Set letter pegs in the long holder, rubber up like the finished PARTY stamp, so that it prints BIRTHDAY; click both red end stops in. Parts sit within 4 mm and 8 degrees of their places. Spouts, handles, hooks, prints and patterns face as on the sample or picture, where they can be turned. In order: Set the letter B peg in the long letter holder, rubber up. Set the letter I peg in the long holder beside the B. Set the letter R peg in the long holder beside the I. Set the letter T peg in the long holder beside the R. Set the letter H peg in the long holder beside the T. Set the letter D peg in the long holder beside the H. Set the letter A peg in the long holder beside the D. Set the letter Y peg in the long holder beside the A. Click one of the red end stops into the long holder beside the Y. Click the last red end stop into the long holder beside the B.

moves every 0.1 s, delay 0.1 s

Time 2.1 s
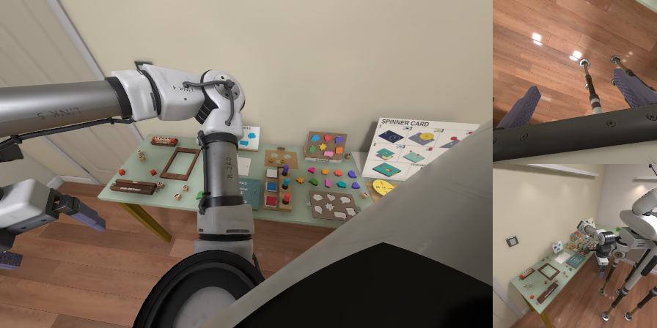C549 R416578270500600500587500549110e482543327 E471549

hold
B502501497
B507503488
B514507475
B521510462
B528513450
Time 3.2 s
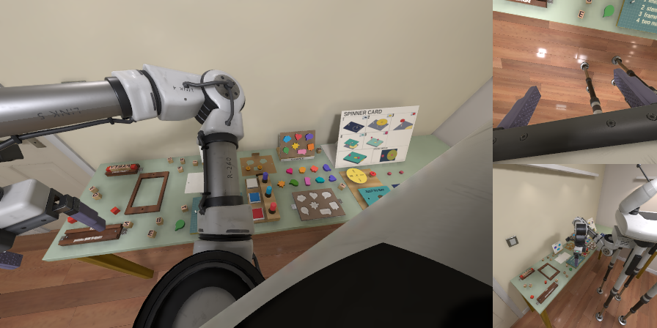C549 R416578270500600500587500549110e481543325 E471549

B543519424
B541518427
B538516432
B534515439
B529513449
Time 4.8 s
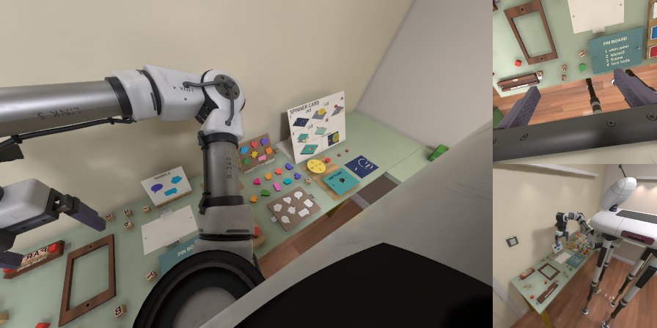C549 R416578270500600500587500548110e483543327 E471549

E597515
E614518
E610517
E586513
hold
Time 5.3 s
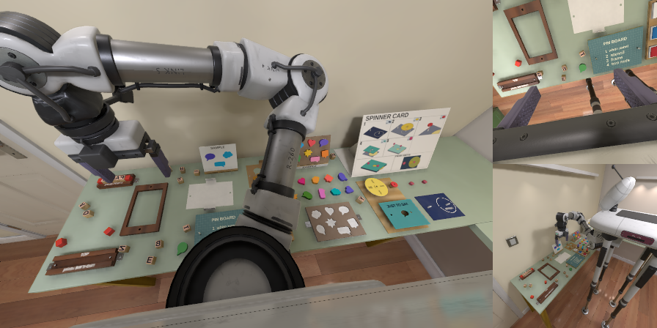C553 R442577302500600500600500506110e527541324 E497553

hold
hold
hold
hold
hold
hold
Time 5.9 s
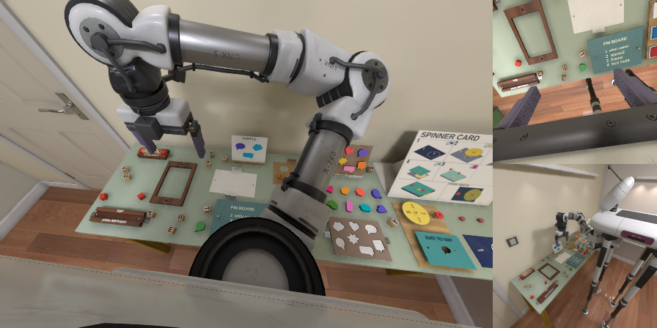C555 R455576311500600500599500488110e543541318 E507554

R496505497500501500460
R492511493500503500460
R487519488500511500460
R484526485500519500500
R481530484500527500460e482501511
R481532484500533500460e477515519
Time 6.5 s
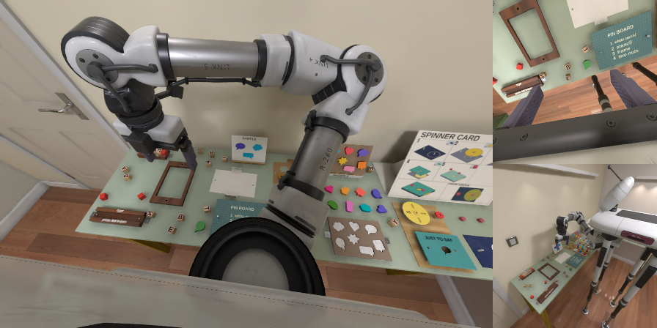C555 R451583306500600500596500473093e539538319 E507554

R482533485500536501460e476520520
R484534486500537500468e479513515
R486535487500536500500e481505510
R487536489500536500500e481511511
R489537490500537501500e483512510
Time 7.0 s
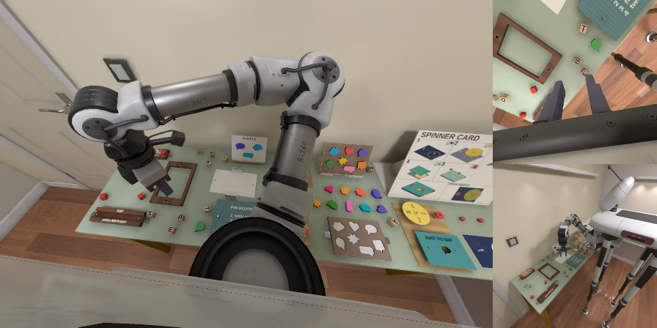C555 R442601299501600500563499422032e528544327 E507554

R490538491500536501500e484505507
R493538494501531500500e485500505
R495536496501525500500
R497529498500516501500
R499520499500507501500
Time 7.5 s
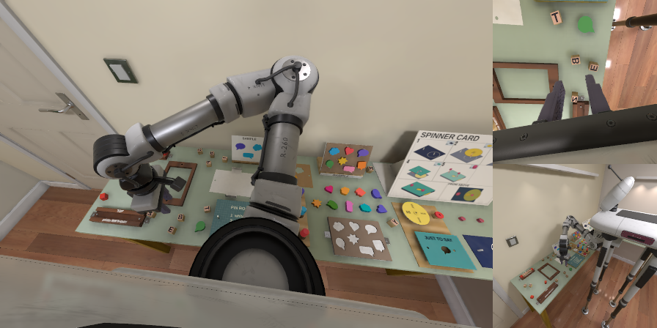C555 R437621295501600500510500401032e519547331 E507554

R500510500500502500500
hold
hold
hold
hold
R500505500
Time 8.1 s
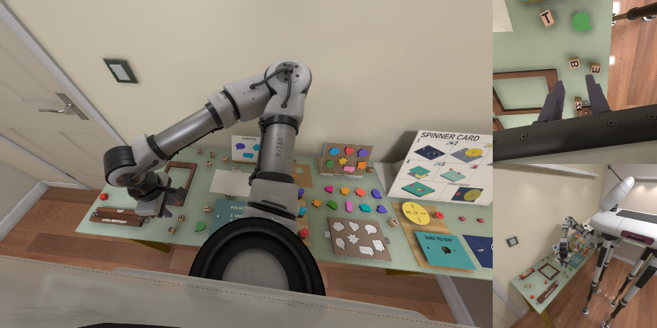C555 R437626295500600500504500400032e518549332 E507554

R499511500
R499521500
R499527500
R500524500
R500517500
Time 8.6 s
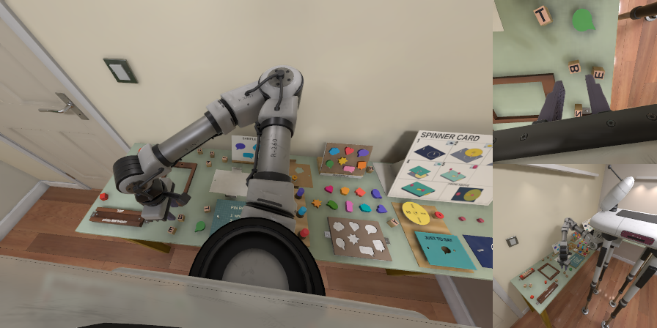C555 R437635295500600500504500400032e515552333 E507554

R500508500
hold
hold
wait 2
R501505500
R501510500
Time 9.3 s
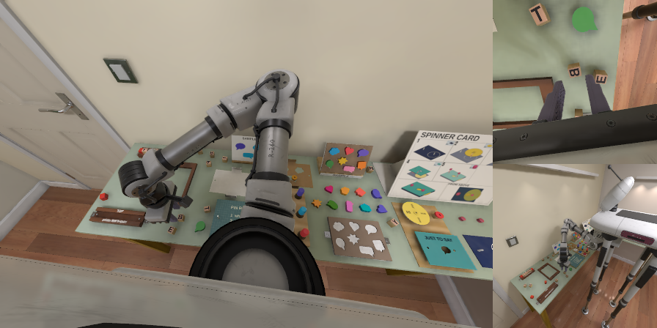C555 R437638295500600500504500400032e514554334 E507554

R501517500
R500522500
R500519500
R500513500500500501468
R500506500
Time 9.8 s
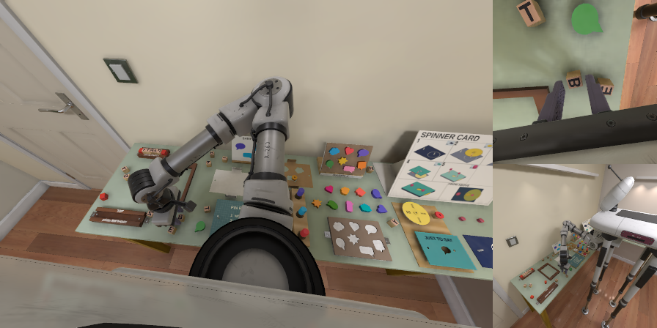C555 R437647295500600500504500400032e513559335 E507554

R500503500500500500500
hold
hold
hold
R500493500
R499484500
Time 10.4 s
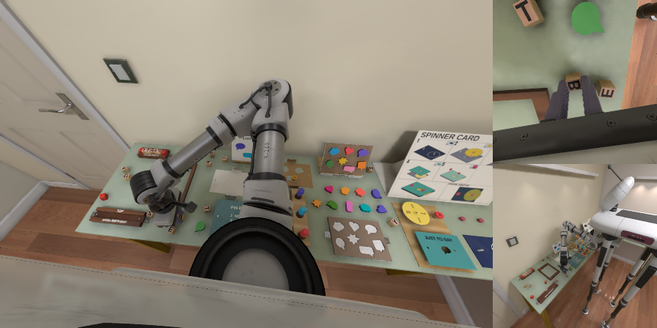C555 R437648295500600500504500400020e513560335 E507554

R494472500
R484465500500501500500
R465469500500504500500
R448479499500505500500
R437490499500506500500
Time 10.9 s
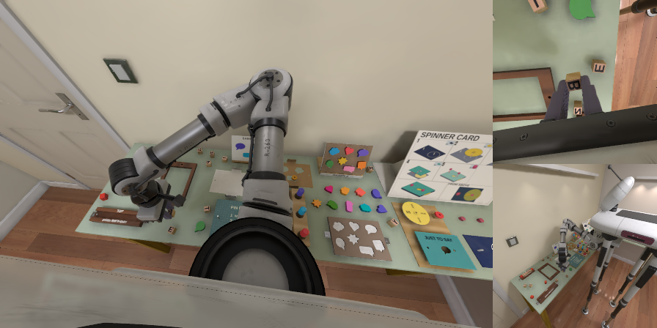C555 R430635295500600500501500400020e508553335 E507554

R435498499500506500500
R439508499500506500500
R448514499500505501500
R467517500
R484516500
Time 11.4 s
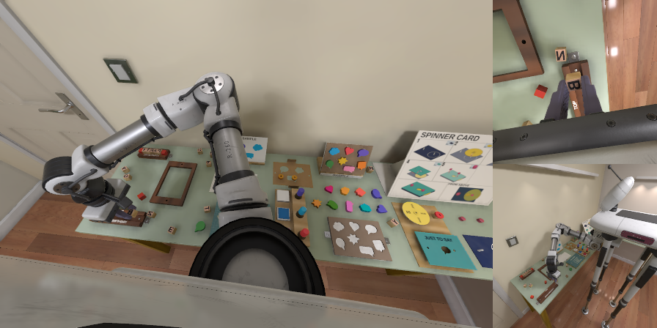C555 R399635294501600500491500400020e478557334 E507554

R495511501
R499504500500500500500
hold
R501500500
hold
hold
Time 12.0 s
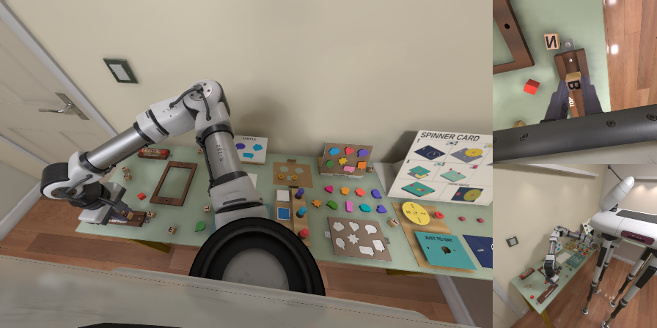C555 R395639294500600500491500400020e474559333 E507554

hold
R502503501
R504506501500501500500
R503509501
R501509500
R500509500
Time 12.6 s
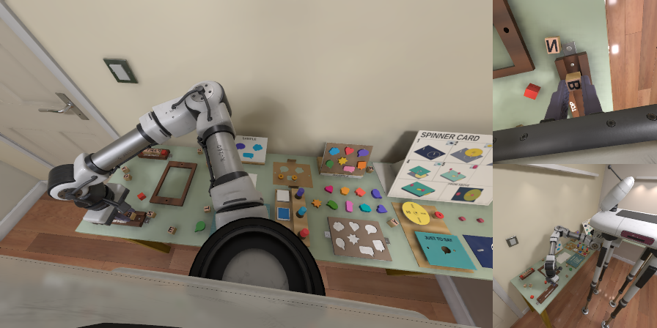C555 R396642295500600500490500401020e475560334 E507554

R500508499
R500509500
R500510500
R500507500
hold
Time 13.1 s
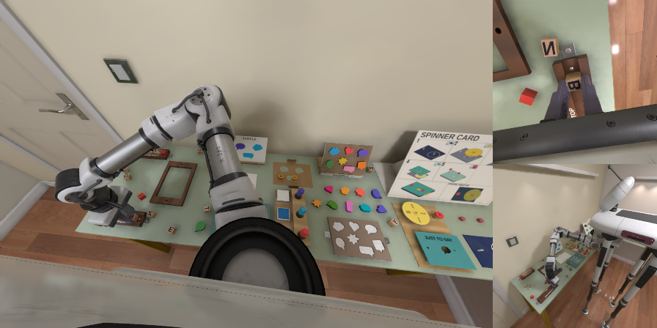C555 R396646295500600500490500401020e474563334 E507554

hold
R500503500500500500513
R500501500
hold
R500500500
R500499500
R500496500
R500491500
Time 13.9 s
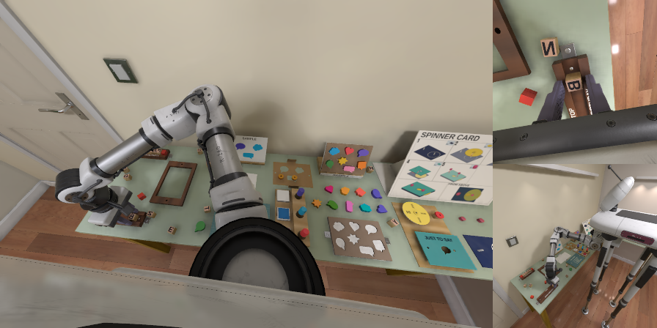C555 R396646294500600500490499401033e474562334 E507554

R501486501
R506478506500499500500
R514473512500496499500
R526476522500491499500
R535483530500485498500
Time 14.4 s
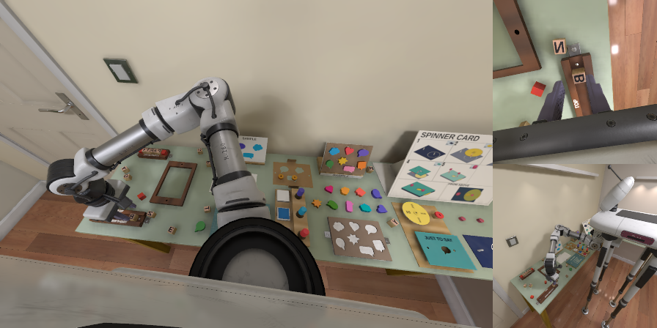C555 R399637297500600500492500400033e479557334 E507554

R540490534500480498500
R540494533500476497500
R539498533501474497500
R539500533501474497500
R539500534501475497500
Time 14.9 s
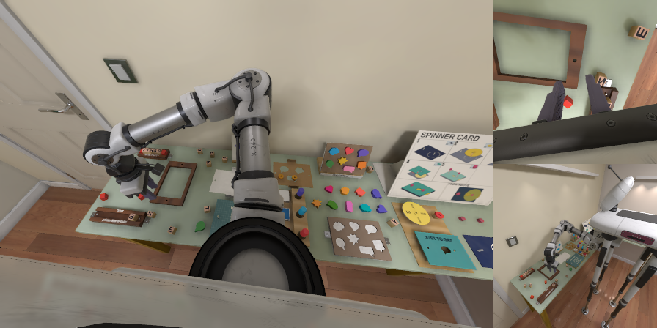C555 R418631313503600501528500404033e502554335 E507554

R539500533501474497500
R539500533501474497500
R539500534502474498500
R539500534502474498500
R538500534502474498500
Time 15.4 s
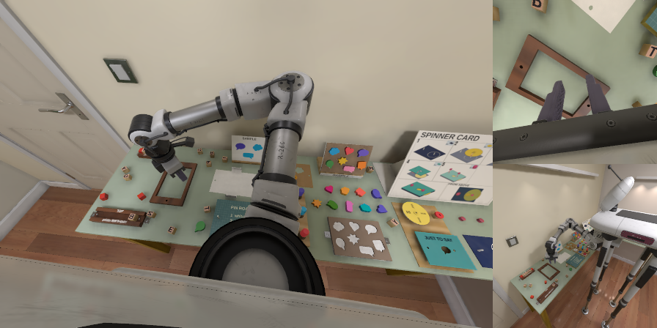C555 R438631331506600506568500427033e524555332 E507554

R538501533502475498500
R538501534502475498500
R539502534502475499500
R539504534502477499500
R537509532502483499500
